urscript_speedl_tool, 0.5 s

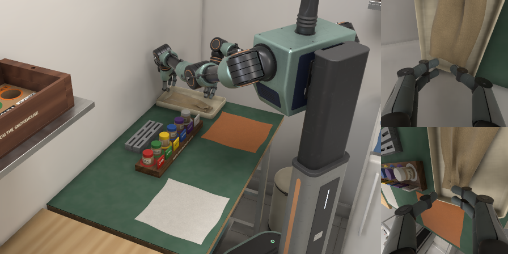R 98 1021 1880, -23 86 -46, 36 51 78, 26, tips 0 -22 145, 12 21 147, -12 21 146. L -81 1015 1950, 10 90 43, -37 43 -82, 21, tips 0 20 145, 12 -18 146, -12 -18 147. Base. Camera 1106, 1 54 84, 100 -2 0

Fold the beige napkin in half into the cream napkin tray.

speedl(in_tool([0.000, 0.007, -0.004, -0.02, 0.00, 0.02]), a=5) # right
rq_move(217) # right
set_thumb([0.000, 0.010, -0.001]) # right
set_index([0.000, -0.011, 0.000]) # right
set_middle([0.000, -0.010, -0.001]) # right
speedl(in_tool([0.009, 0.003, -0.003, -0.03, -0.01, -0.16]), a=5) # left
rq_move(123) # left
set_thumb([0.000, 0.049, -0.001]) # left
set_index([0.000, -0.050, -0.001]) # left
set_middle([0.000, -0.050, 0.000]) # left
set_base([0.000, 0.000, 0.000])
